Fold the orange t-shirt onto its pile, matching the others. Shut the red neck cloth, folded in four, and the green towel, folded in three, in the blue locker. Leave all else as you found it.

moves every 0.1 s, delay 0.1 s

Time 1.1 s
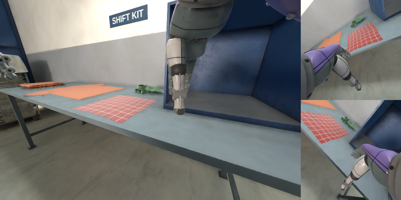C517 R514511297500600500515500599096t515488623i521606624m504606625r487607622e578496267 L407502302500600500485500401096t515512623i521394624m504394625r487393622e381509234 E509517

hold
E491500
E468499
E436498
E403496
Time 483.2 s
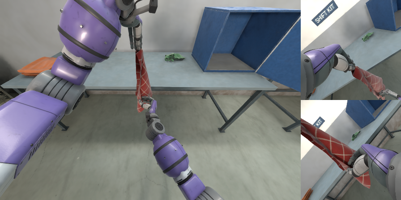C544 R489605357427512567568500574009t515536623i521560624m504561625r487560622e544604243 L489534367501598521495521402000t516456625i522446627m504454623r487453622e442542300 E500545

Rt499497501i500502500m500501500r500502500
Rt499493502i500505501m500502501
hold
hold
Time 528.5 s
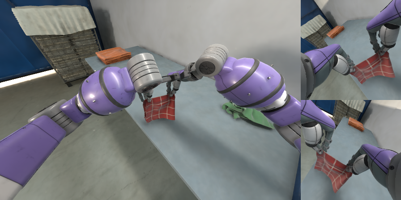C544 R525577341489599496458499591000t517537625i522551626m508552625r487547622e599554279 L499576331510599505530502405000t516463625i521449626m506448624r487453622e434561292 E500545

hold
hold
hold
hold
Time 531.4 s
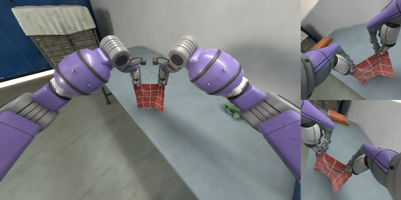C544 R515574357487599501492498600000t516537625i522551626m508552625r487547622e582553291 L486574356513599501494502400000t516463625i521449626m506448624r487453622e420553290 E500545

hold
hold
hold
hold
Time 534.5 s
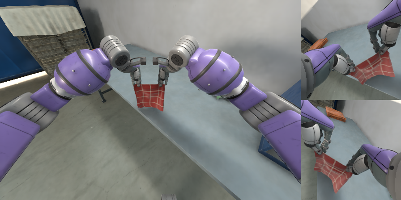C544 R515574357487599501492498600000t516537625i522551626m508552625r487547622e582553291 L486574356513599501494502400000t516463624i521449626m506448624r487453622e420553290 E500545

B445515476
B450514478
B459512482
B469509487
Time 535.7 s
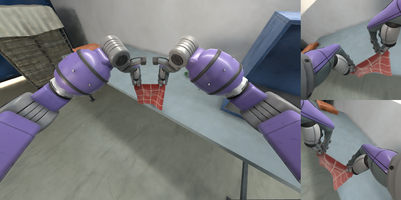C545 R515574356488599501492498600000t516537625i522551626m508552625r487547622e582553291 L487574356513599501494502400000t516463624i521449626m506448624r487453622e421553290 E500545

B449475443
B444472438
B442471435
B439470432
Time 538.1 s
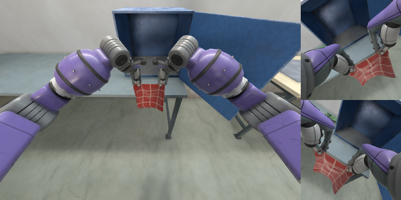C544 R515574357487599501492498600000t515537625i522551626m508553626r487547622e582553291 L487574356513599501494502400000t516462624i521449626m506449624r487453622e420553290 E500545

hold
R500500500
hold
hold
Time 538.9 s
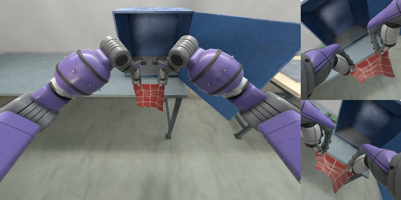C544 R515574357487599501492498600000t515537625i522551626m508553626r487547622e582553291 L487574356513599501494502400000t516462624i521449626m506449624r487453622e420553290 E500545

hold
hold
hold
hold
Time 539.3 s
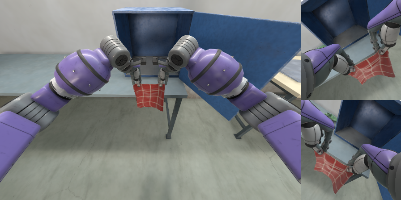C544 R515574357487599501492498600000t515537625i522551626m508553626r487547622e582553291 L487574356513599501494502400000t516462624i521449626m506449624r487453622e420553290 E500545

hold
hold
hold
hold
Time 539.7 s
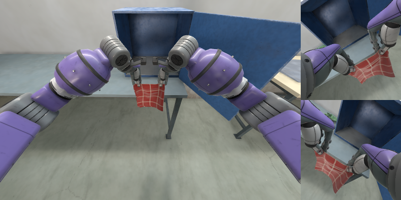C544 R515574357487599501492498600000t515537625i522551626m508553626r487547622e582553291 L487574356513599501494502400000t516462624i521449626m506449624r487453622e420553290 E500545

hold
hold
hold
hold
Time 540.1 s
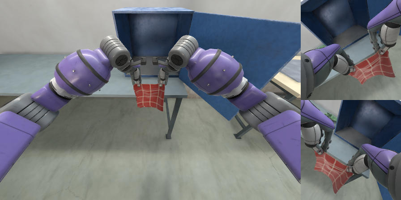C544 R515574357487599501492498600000t515537625i522551626m508553626r487547622e582553291 L487574356513599501494502400000t516462624i521449626m506449624r487453622e420553290 E500545

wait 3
R500506503501500500500 L500506503501500500500
R501514507 L500514506
R501523510502500500500 L500522510502500500500
R501527513503500500500 L501527514503500500500
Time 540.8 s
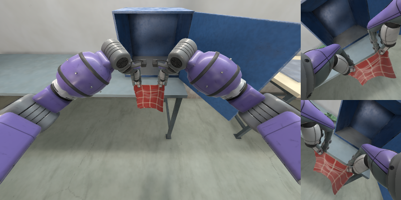C544 R515577358487599502492497600000t515537625i522551626m508553626r487547622e582554291 L487577358513599502494503400000t516462624i521449626m506449624r487453622e421554290 E500545

R501531514504500500500 L501531515503500500500
R501531515504500500500 L501532515504500500500
R502531514504501500500 L500531514504500500500
R502531514504501501500 L500531514504500500500
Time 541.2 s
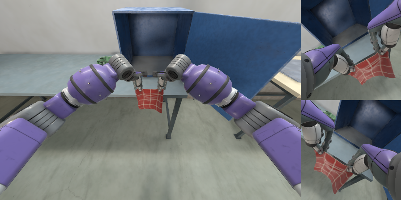C544 R515589364487599506492493599000t515538625i522551626m508553626r487547622e580560289 L487589364513599507494507400000t516462624i521449626m506449624r487453622e423560288 E500545

R501530514503500501500 L500531515504500500500
R501530514503500500500e494508498 L500530514503500500500e507509498
R501525511503500500500 L500525511503500500500e505506499
R501518508503500500500 L500518508
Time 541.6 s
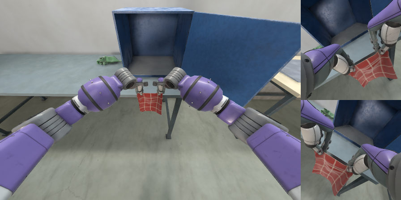C544 R515602370487599511492488599000t515538625i522551626m508553626r487547622e578565288 L487602370513599511494512401000t516462624i521449626m506449624r487453622e426565287 E500545

R501509504 L500509504
hold
hold
hold
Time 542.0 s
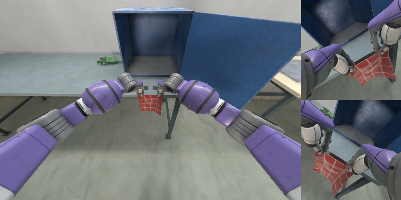C544 R516607372487598513492486599000t515538625i522551626m508553626r487547622e576567287 L487607372513598513494514401000t516462624i521449626m506449624r487453622e427566287 E500545

hold
hold
hold
hold
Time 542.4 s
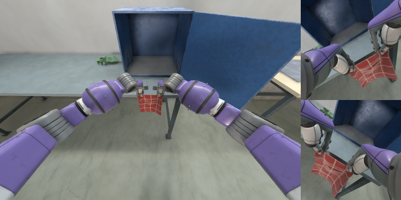C544 R516607372487598513492486599000t515538625i522551626m508553626r487547622e577567287 L487607372513598513494514401000t516462624i521449626m506449624r487453622e427566287 E500545

hold
hold
hold
hold
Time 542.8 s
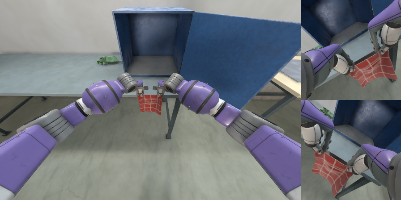C544 R516607372487598513492486599000t515538625i522551626m508553626r487547622e577567287 L487607372513598513494514401000t516462624i521449626m506449624r487453622e427566287 E500545

hold
hold
hold
hold
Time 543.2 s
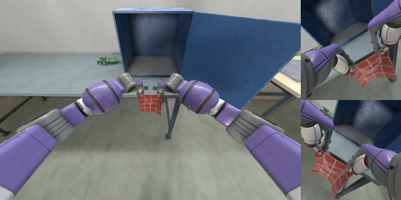C544 R516607372487598513492486599000t515538625i522551626m508553626r487547622e577567287 L487607372513598513494514401000t516462624i521449626m506449624r487453622e427566287 E500545

hold
Le502505498
L500500501e508515494
Le514523490
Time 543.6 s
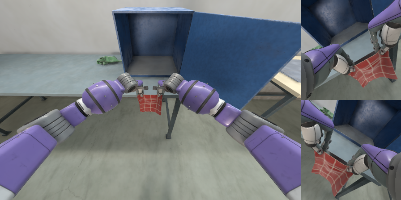C544 R516607372487598513492486599000t515538625i522551626m508553626r487547622e577567287 L487607372513598513494514401000t516462624i521449626m506449624r487453622e428567287 E500545

L500500500e518525488
Le521524488
L500500500501500500500e523522488
Le525520488
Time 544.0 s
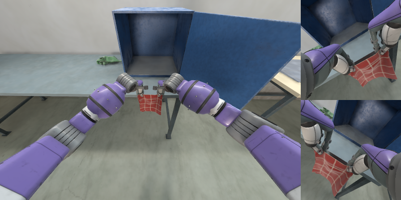C544 R516607372487598513492486599000t515538625i522551626m508553626r487547622e577567287 L487607372513598513494514401000t516462624i521449626m506449624r487453622e435577282 E500545

Le528518489
Le530515490
Le532513490
Le533510491
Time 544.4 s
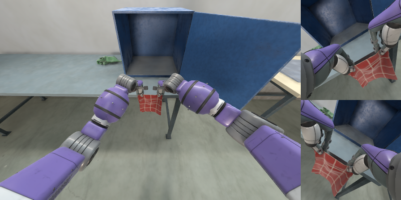C544 R516607372487598513492486599000t515538625i522551626m508553626r487547622e577567287 L487607372513598513494514401000t516462624i521449626m506449624r487453622e447585278 E500545

Le531507492
L500500500
hold
hold
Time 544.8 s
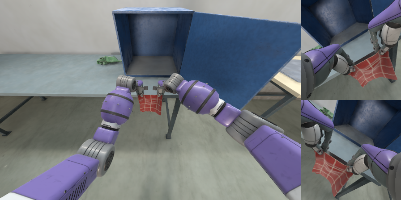C544 R516607373487598513492486599000t515538625i522551626m508553626r487547622e576567287 L487607372513598513494514401000t516462624i521449626m506449624r487453622e458588275 E500545

hold
hold
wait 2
Re496507498
Re489518494
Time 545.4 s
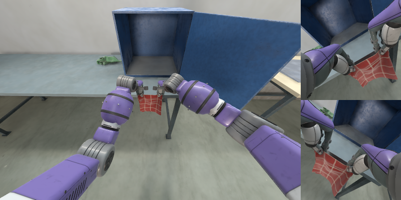C544 R516607373487598513492486599000t515538625i522551626m508553626r487547622e577567287 L487607373513598513494514401000t516462624i521449626m506449624r487453622e458588275 E500545

R500500500e483524491
Re479525489
Re477523489
Re475521489
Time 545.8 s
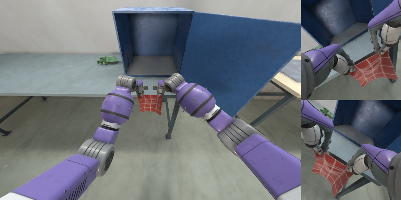C544 R516607373486598513492486599000t515538625i522551626m508553626r487547622e570575284 L487607373513598514494514401000t516462624i521449626m506449624r487453622e458588275 E500545

Re473519490
R500500500e470517490
Re468515490
Re467512491
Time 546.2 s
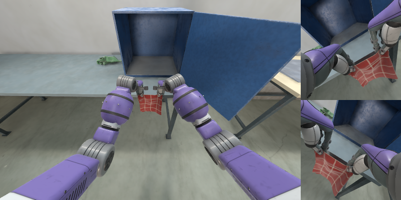C544 R516607373486598513492486599000t515538625i522551626m509553626r487547622e559584279 L487607373513598513494514401000t516462624i521449626m506449624r487453622e458588275 E500545

Re466509492
Re473505494
R500500500500501499500
hold
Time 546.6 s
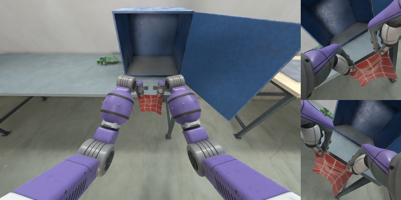C544 R516607372486598513492486599000t515538625i522551626m509553626r487547622e546588275 L487607372513598513494514401000t516462624i521449626m506449624r487453622e458588275 E500545

hold
R500500500
hold
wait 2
R500500506 L500500505
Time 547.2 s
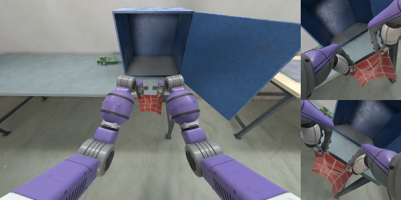C544 R516607373487598513493486599000t515538625i522551626m509553626r487547622e545588275 L487607372513598513494514401000t516462624i521449626m506449624r487453622e458588275 E500545

R500500512e505491510 L499500511
R500500519e509485516 L499500519e493485516
R500500523e509481520 L500500524e490480521
R500500525e506478521 L499500525e493477522
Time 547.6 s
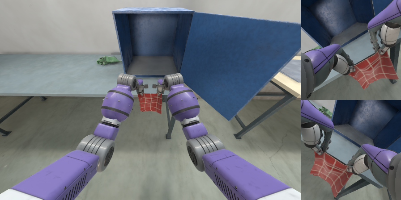C544 R515607377487598513493486599000t515538625i522551626m509553626r487547622e547584279 L487607377513598513494514401000t516462624i521449626m506449624r487453622e457584279 E500545

R501500526 L499500526500500500500e499476521
R501499527 L499500527
R500500526 L499500525500500500500
R499500521 L500500520
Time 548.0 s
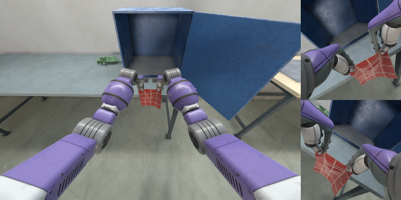C544 R515607388487598512493487599000t515538625i522551626m509553626r487547622e547574288 L487607388513598513494514401000t516462624i521449626m506449624r487453622e457574288 E500545

R500500515 L499500515
R500499507
L499499502
R501500500
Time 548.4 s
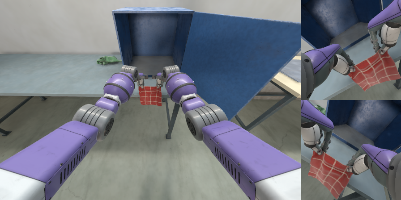C544 R515607395487598513493486599000t515538625i522551626m509553626r487547622e544565293 L487607395513598513494513401000t516462624i521449626m506449624r487453622e459565293 E500545

hold
L500500501
hold
hold
hold
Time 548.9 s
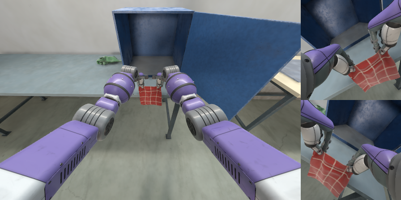C544 R515607395487598513493486599000t515538625i522551626m509553626r487547622e544565293 L487607395513598513494514401000t516462624i521449626m506449624r487453622e459565293 E500545

hold
B504500500
B513500500
B526500499
B537499498
B548499498
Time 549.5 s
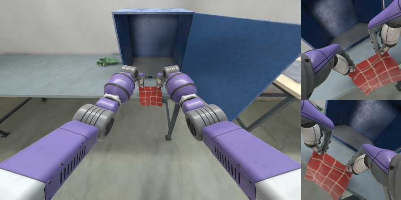C544 R515606395487598513493486599000t515538625i522551626m509553626r487547622e544566294 L487607395513598513494514401000t516462624i521449626m506449624r487453622e459565294 E500545

B555499498
R500500501 B561499498
B563498498
B565498498
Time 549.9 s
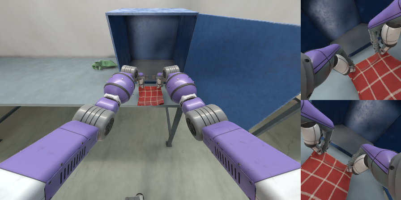C544 R515607395487598513493486599000t515538625i522551626m509553626r487547622e544565293 L487607395513598513494514401000t516462624i521449626m506449624r487453622e459565293 E500545

B564499498
B560499498
B552499498
B545499498
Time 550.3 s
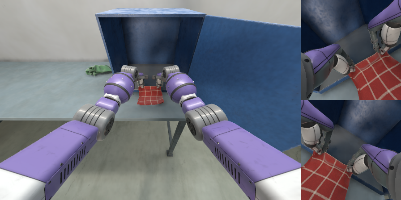C545 R515607395487598513493486599000t515538625i522551626m509553626r487547622e544565292 L487607395513598513494513401000t516462624i521449626m506449624r487453622e459565292 E500545

B536499499
B524500499
B513500499
hold
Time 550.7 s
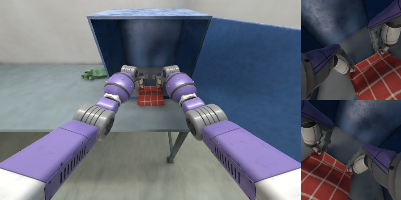C545 R515607395487598513493486599000t515538625i522551626m509553626r487547622e544565292 L487607395513598513494513401000t516462624i521449626m506449624r487453622e459565292 E500545

hold
hold
hold
hold
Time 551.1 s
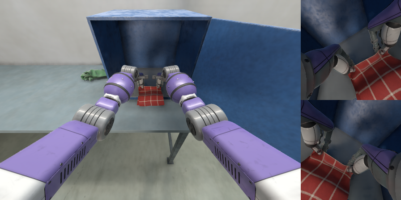C544 R515607395487598513493486599000t515538625i522551626m509553626r487547622e544565293 L487607395513598513494514401000t516462624i521449626m506449624r487453622e459565293 E500545

hold
hold
R500500500 L500500500
B507500500
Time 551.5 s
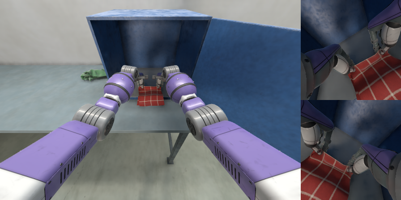C544 R515607395487598513493486599000t515538625i522551626m509553626r487547622e544565293 L487607395513598513494514401000t516462624i521449626m506449624r487453622e459565293 E500545

B519500500
B532500500
B543500500
B552500500
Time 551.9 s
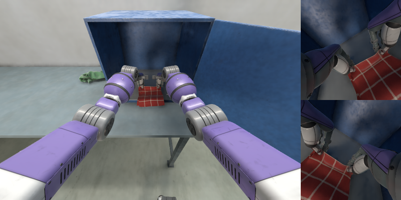C544 R515607395487598513493486599000t515538625i522550626m509553626r487547622e544565291 L487607395513598513494514401000t516462624i521449626m506449624r487453622e459565291 E500545

B559500500
B562500500
B564500500
B563500500
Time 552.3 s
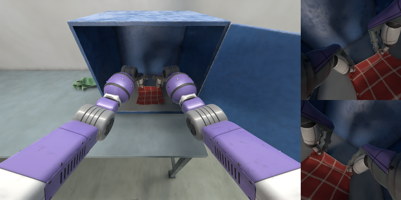C544 R515607395487598513493486599000t515538625i522551626m509553626r487547622e544565289 L487607395513598513494514401000t516462624i521449626m506449624r487453622e459565289 E500545

B560499500
B555499500
B545500500
B534500500
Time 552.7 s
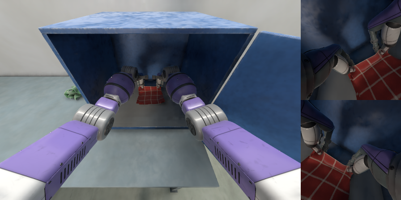C545 R515607395487598513493486599000t515538625i522550626m509553626r487547622e544565290 L487607395513598513494513401000t516462624i521449626m506449624r487453622e459565289 E500545

B524500500
B512500500
hold
hold
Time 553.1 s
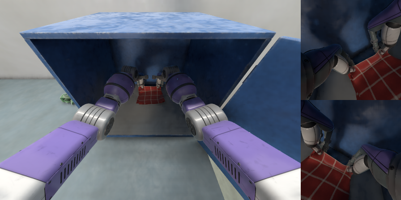C545 R515607395487598513493486599000t515538625i522550626m509553626r487547622e544565292 L487607395513598513494513401000t516462624i521449626m506449624r487453622e459565292 E500545

hold
hold
hold
hold
